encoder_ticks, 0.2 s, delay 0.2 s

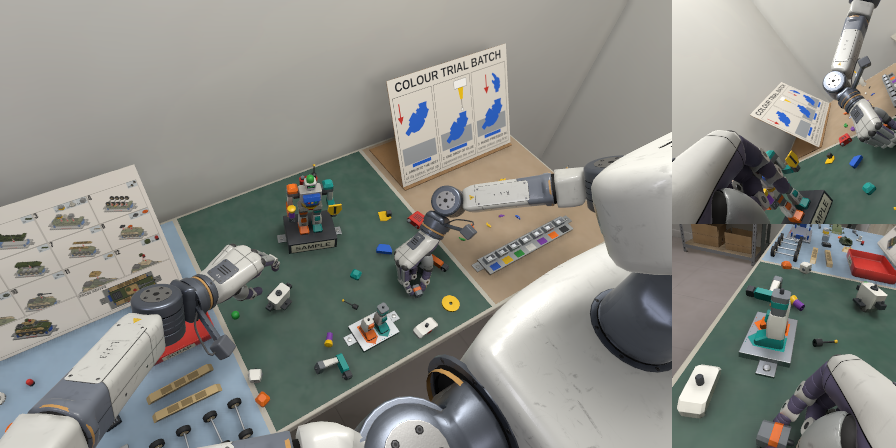R joints 52 44 -91 84 -63 54 124, 395 -138 19, -44 7 -89, 15 99 1, 7, tips 15 30 124, 16 59 126, 6 44 69, -10 40 60, -21 40 55. L joints 97 73 -127 111 -4 28 71, 463 204 233, 17 -47 -86, -30 81 -50, 22, tips 15 -21 124, 15 -73 126, 6 -44 74, -10 -40 66, -21 -39 59. Torso joints 804. Base. Camera 40 340 960, 51 -34 -79, -50 -87 5
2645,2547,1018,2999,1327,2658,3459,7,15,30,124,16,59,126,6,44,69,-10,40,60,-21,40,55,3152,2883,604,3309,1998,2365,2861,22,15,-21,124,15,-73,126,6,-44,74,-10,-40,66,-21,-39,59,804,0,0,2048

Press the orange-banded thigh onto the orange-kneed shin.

2679,2570,1034,3061,1328,2687,3440,0,17,44,120,18,45,121,6,44,64,-10,41,57,-21,41,52,3152,2883,604,3308,1999,2366,2861,23,15,-21,124,15,-73,126,6,-44,75,-10,-40,66,-21,-39,59,804,0,0,2048
